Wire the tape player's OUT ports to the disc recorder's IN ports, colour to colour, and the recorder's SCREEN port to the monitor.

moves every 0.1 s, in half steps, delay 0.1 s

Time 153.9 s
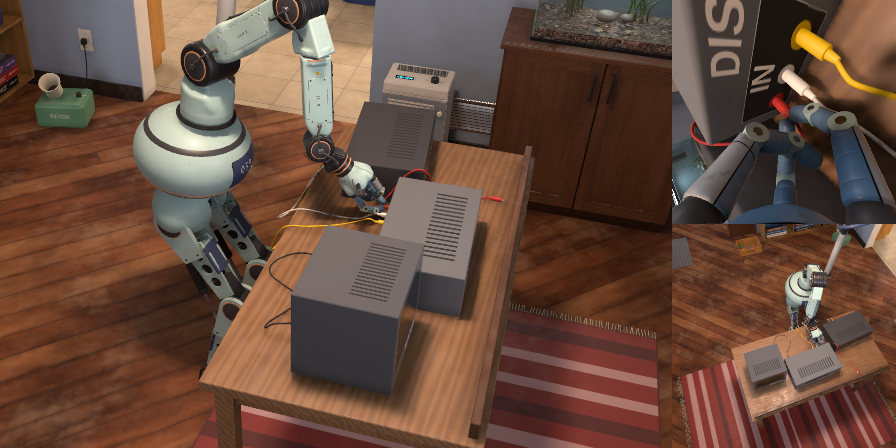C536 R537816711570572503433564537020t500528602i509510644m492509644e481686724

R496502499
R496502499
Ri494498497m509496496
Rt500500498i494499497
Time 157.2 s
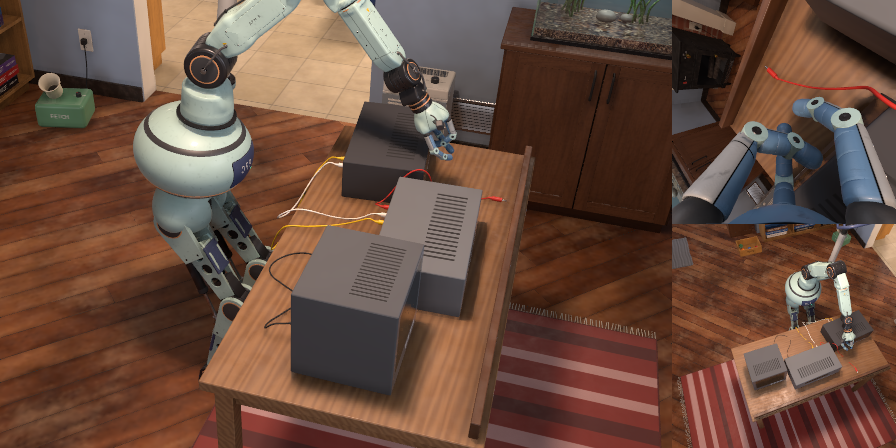C536 R585793738558580486423560523029t500528603i517510647m483510646e486678755

R583572513485516495500
R578578509485516493500
R569584501488514491500
R557582494490512492500
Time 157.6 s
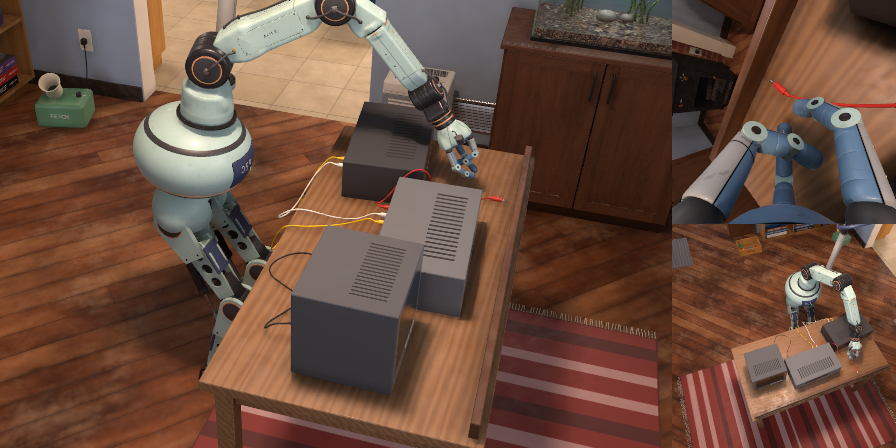C536 R602809741558576471428565524029t500528603i517510647m483510646e502697761

R532554493495508495500
R511518496
hold
R498502498
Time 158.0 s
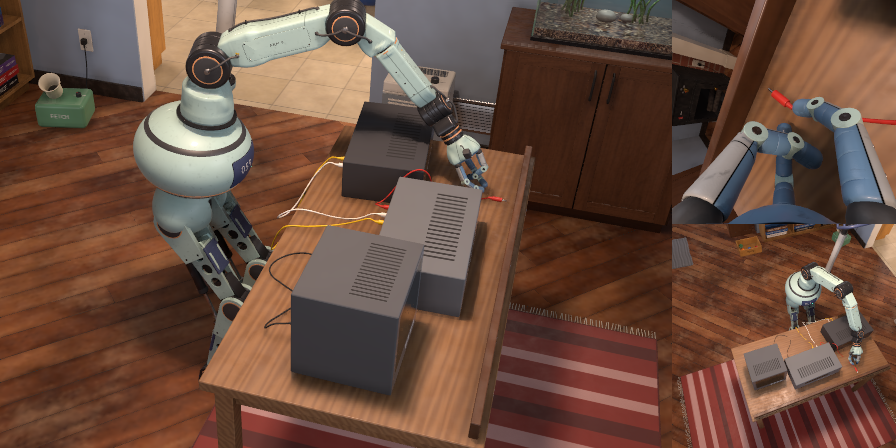C536 R608818740559573466431568526029t500528603i517510647m483510646e509711762

hold
hold
R513522497498498498500
R528540494498494498500
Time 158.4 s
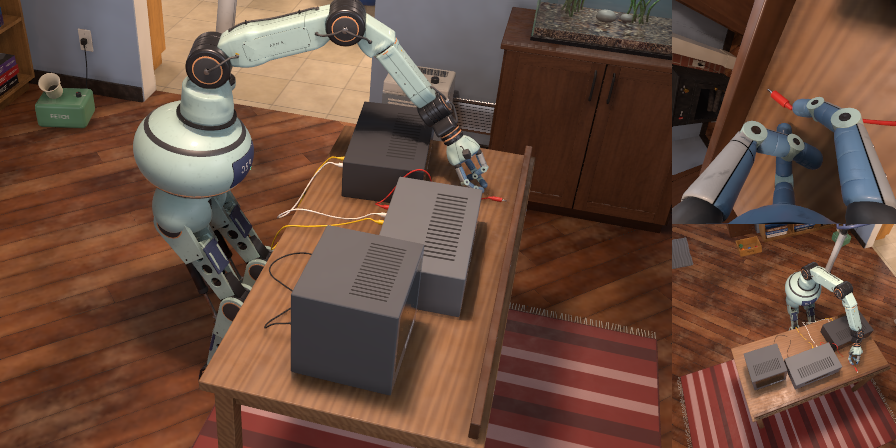C536 R608819739559573466431568525029t500528603i517510647m483510646e509711762

R524542495
R513528497498498500500
R506514499m500500501
Rm498504503
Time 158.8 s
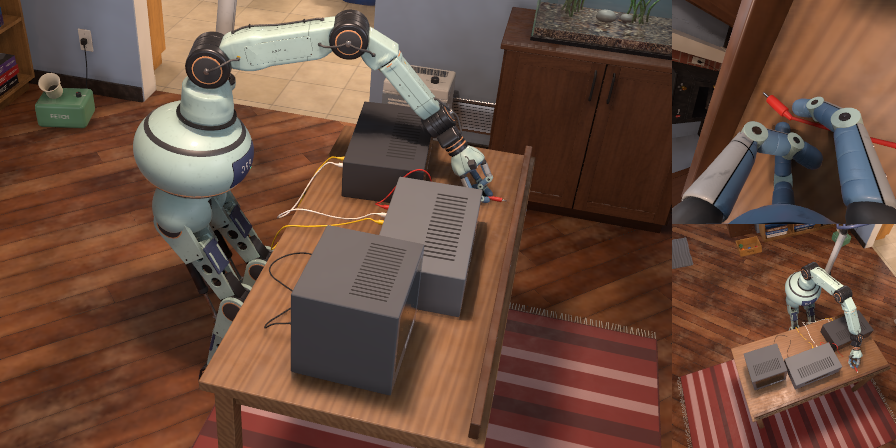C536 R613826739561572467431569523026t500528603i517509646m485507645e512720762

Rm498507504
Ri499503501m496510504
Ri491498501m510500501
R500508498i485493494m517494491
Ri488494494
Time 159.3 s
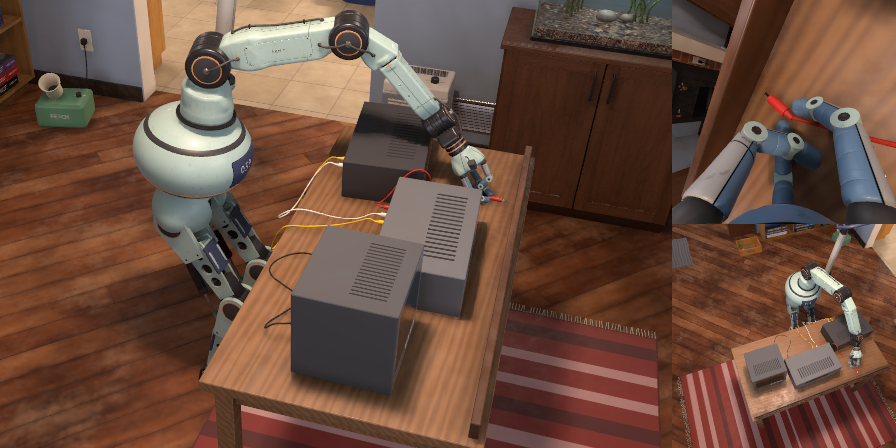C536 R613826739561572467431569523024t500528603i515508647m487506646e512720762

Ri496500497m508498494
Ri496503499
Ri495503498m508500496
Rt500500498m508499496
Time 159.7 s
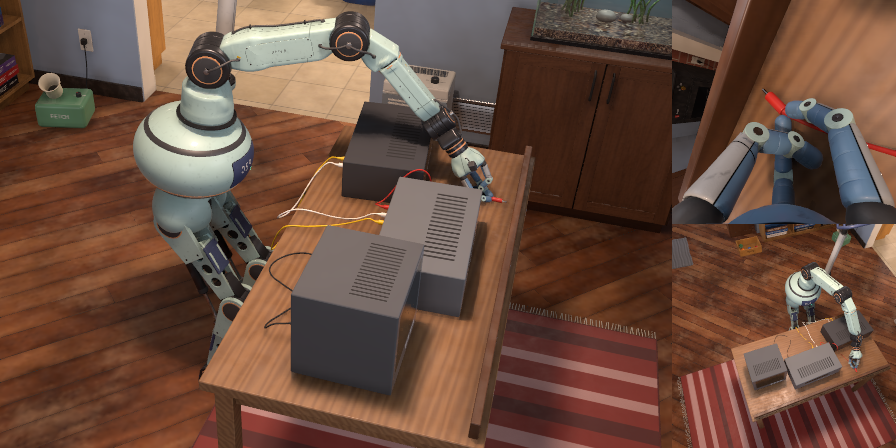C536 R613827738561572467431569523015t500528603i512504645m495502642e512721762

hold
hold
hold
R496486499
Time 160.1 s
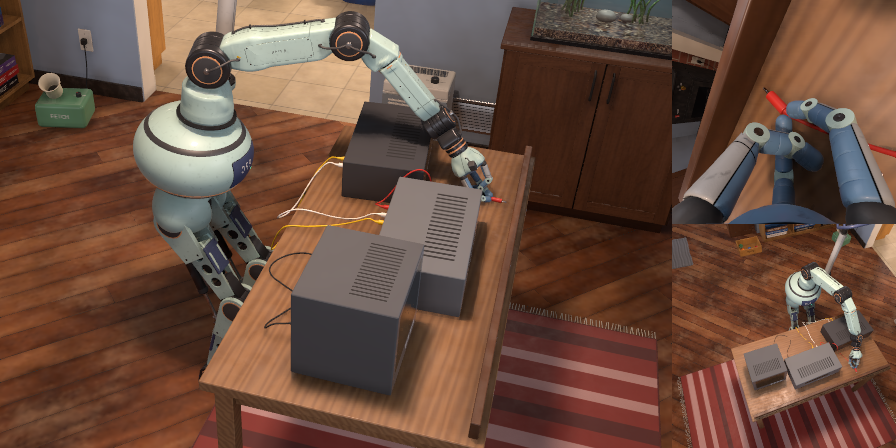C536 R613827738561572467431569523015t500528601i512505645m496502642e512721762

R492468498502500498500
R489448495506496499500
R484432490510492500500
R479422485513492499500
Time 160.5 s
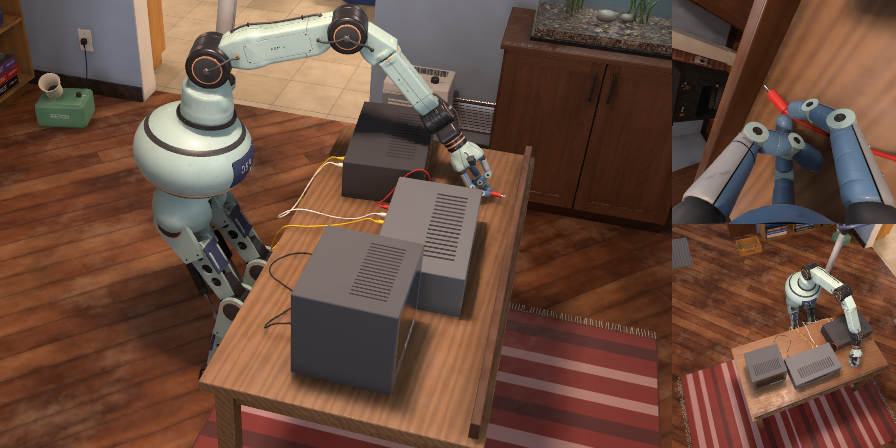C536 R611820738562572469431569523015t500528601i512506645m496503642e510714761

R473422482515492497500
R470424479515492497500
R468424476513492497500
R463418471515492497500
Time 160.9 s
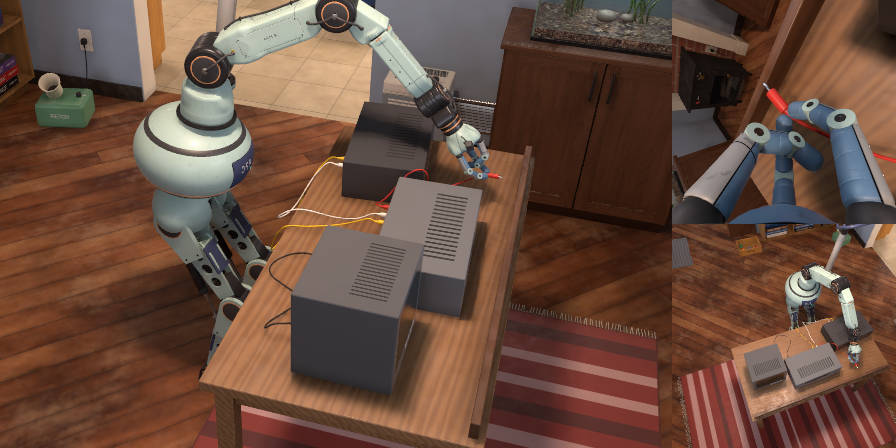C536 R606803735565574480431567526015t500528601i512507645m496502642e502698755

R455412465517490496500
R447414461516492493500
R444418459516492493500
R438424457515494495500
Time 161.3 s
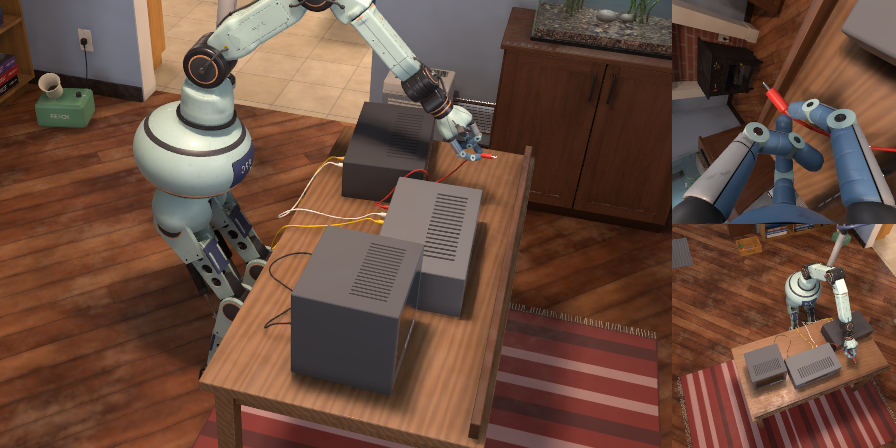C536 R597784728569572493432567530015t500528601i512507645m496502642e490682749

R431428454515494495500
R425436450515496495500
R429444453513496497500
R455468471509498498500
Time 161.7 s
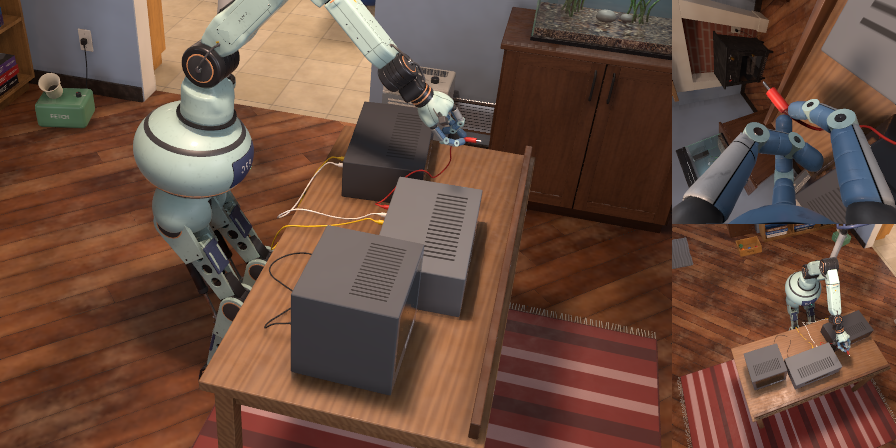C536 R583768718572569503434567535015t500528601i512507645m496502642e475670745

R484490488
R500502498
hold
hold
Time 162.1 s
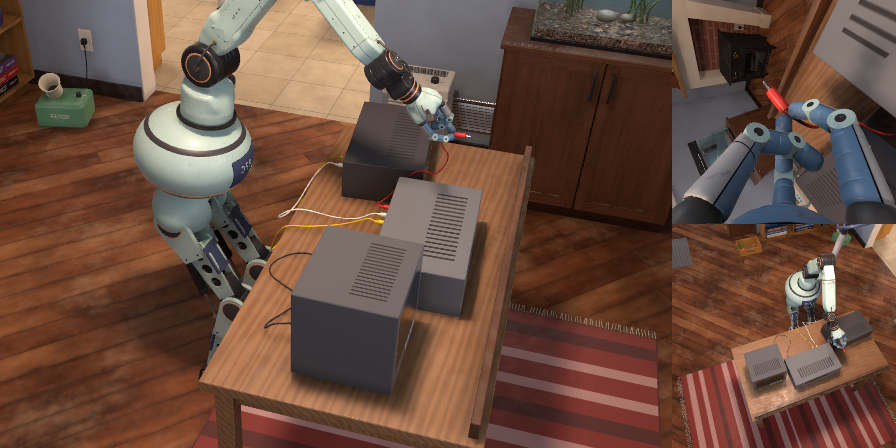C536 R577763715573568507435566537015t500528601i512507645m496502642e471668744

hold
B497499500
B488498500
B476496500
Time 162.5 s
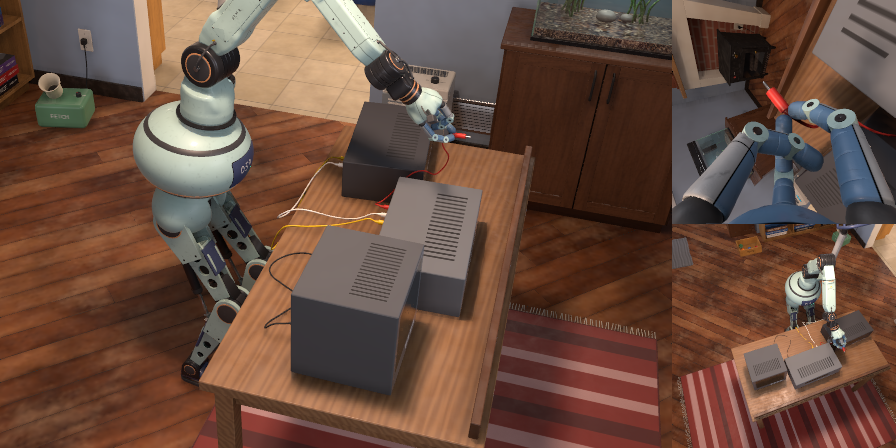C536 R577764715573569507434566537015t500528601i512507645m496502642e470668744

B464494500
B453492500
B446490500
B441489500
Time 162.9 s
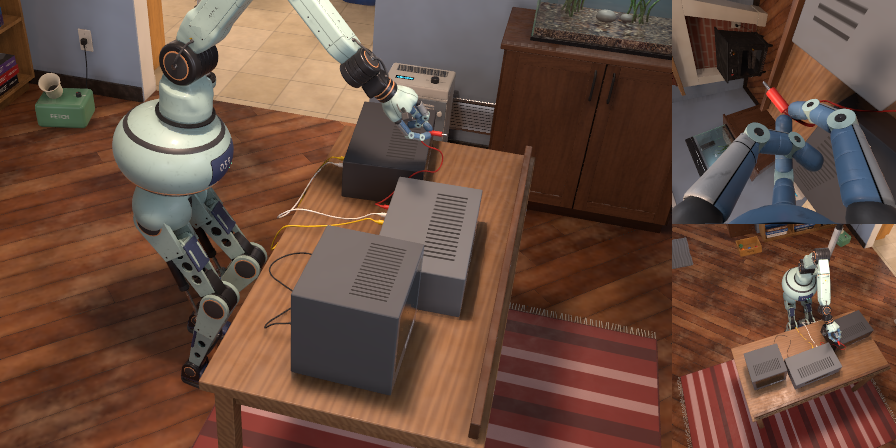C536 R559764717573568507434566537015t500528601i512507645m496502642e456668746

B438489501
B439489501
B442490500
B447491500
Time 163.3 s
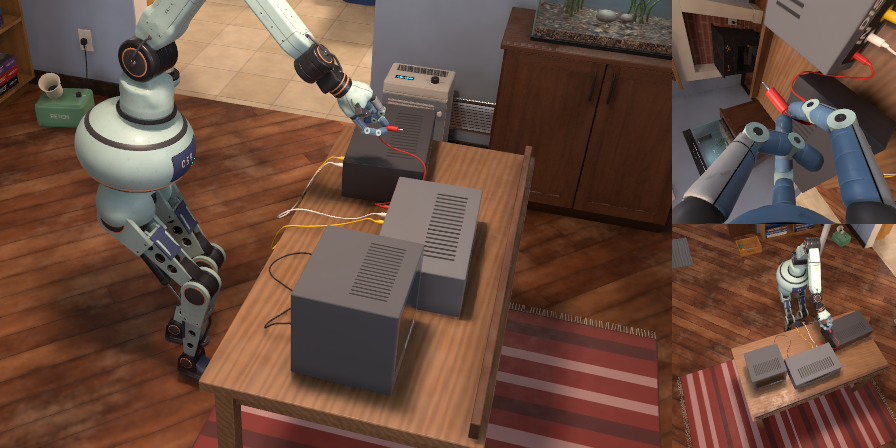C536 R532763721573568507435566537015t500528601i512507645m496502642e429668749

B455492500
B466494500
B478496500
B490498500
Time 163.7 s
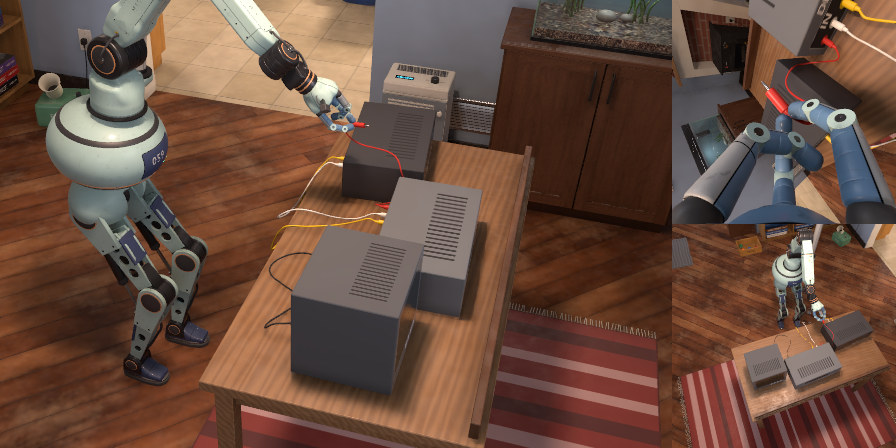C536 R513763723573568507435566537015t500528601i512507645m496502642e408668752

hold
hold
hold
hold
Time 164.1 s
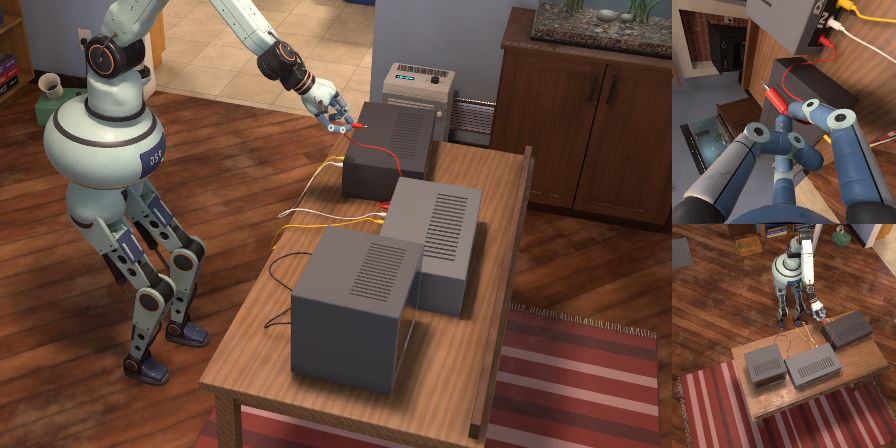C536 R513764723573568507434566537015t500528601i512507645m496502642e406668752

hold
hold
hold
hold
R466516496500496502500
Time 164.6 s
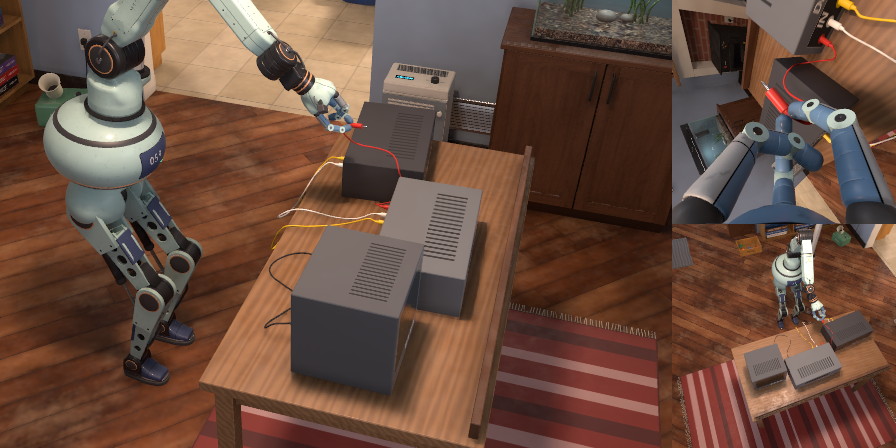C536 R512763723573568507434566537015t500528601i512507645m496502642e406668752

R432532491499492506500
R421536488499492506500
R422538491498492508500
R427546498496492507500
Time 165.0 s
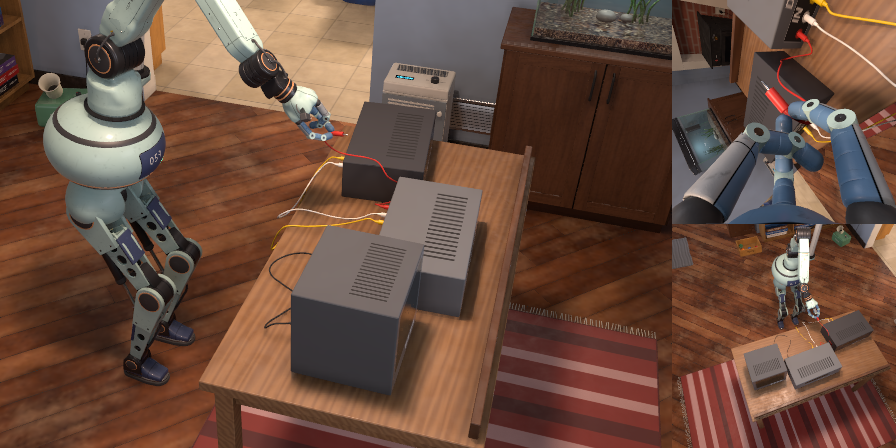C536 R498770721570571510431564533015t500528601i512507645m496502642e402666751

R433554507496490507500
R446562521498490508500
R462566532498492508500
R476570542498492508500
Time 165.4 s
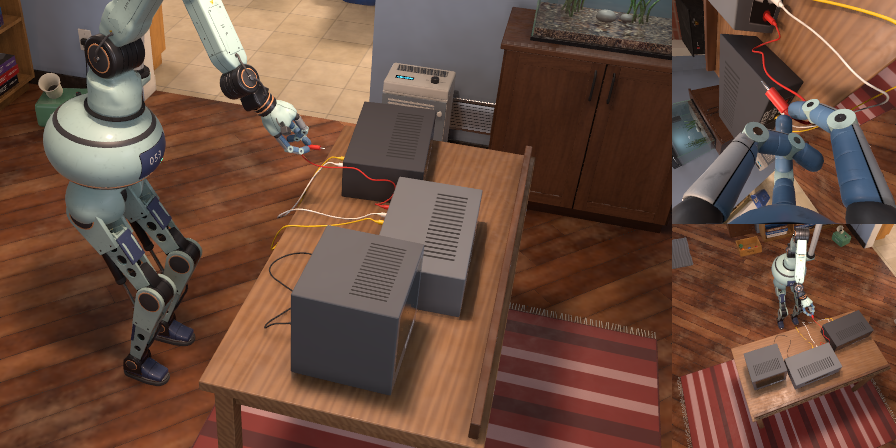C536 R485782724566574513425561527015t500528601i512507645m496502642e401666749

R489570551499492506500
R500568555499492506500
R507564559496492507500
R519556562496492507500
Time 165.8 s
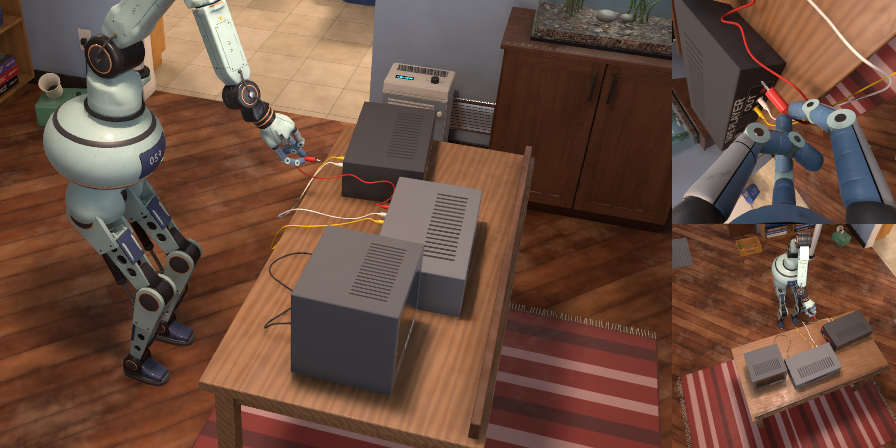C536 R483797736561578516421558521015t500528601i512507645m496502642e409671748

R528552566499492506500
R534546565499492506500
R540540560497492505500
R540538548497494503500
